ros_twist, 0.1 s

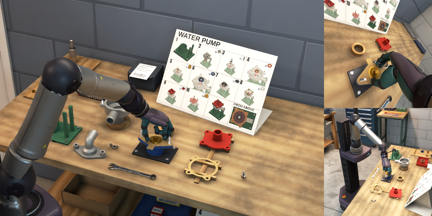R 568 -101 69, 0 0 -100, 81 -58 0, 45, tips 15 17 124, 23 78 125, 6 76 125, -10 41 61, -21 40 57. Base. Camera -594 -1039 1187, 65 51 -56, 63 -78 2

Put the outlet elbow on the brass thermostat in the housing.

twist: {linear: {x: -0.001, y: -0.007, z: 0.033}, angular: {x: 0.00, y: 0.00, z: 0.00}}
gripper: {position: 0.044}
thumb: {thumb_x: 0.000, thumb_y: 0.000, thumb_z: 0.000}
index: {index_x: 0.000, index_y: 0.000, index_z: 0.000}
middle: {middle_x: 0.000, middle_y: 0.000, middle_z: 0.000}
ring: {ring_x: 0.000, ring_y: 0.000, ring_z: 0.000}
little: {little_x: -0.005, little_y: -0.012, little_z: 0.014}
cmd_vel: {linear: {x: 0.000, y: 0.000}, angular: {z: 0.00}}
